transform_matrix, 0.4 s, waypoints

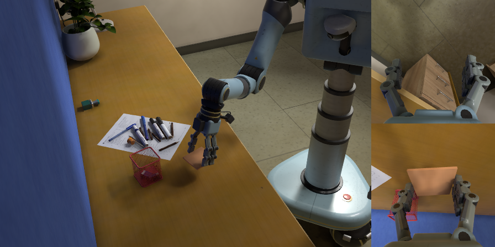R 633 -330 69, 34 -13 -93, 42 91 3, 71. L 613 241 82, -5 0 -100, 0 100 0, 104. Camera 1463 111 914, -69 -40 -60, -45 89 -7
right matrix: -0.840 0.422 0.342 0.633 0.403 0.906 -0.128 -0.330 -0.364 0.030 -0.931 0.069; gripper: 0.071
left matrix: -0.999 0.001 -0.049 0.613 0.001 1.000 -0.001 0.241 0.049 -0.002 -0.999 0.082; gripper: 0.104

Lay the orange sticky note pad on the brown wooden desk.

right matrix: -0.884 0.299 0.361 0.661 0.290 0.954 -0.080 -0.261 -0.368 0.034 -0.929 0.057; gripper: 0.061
left matrix: -0.999 0.001 -0.046 0.613 0.001 1.000 -0.003 0.241 0.046 -0.003 -0.999 0.082
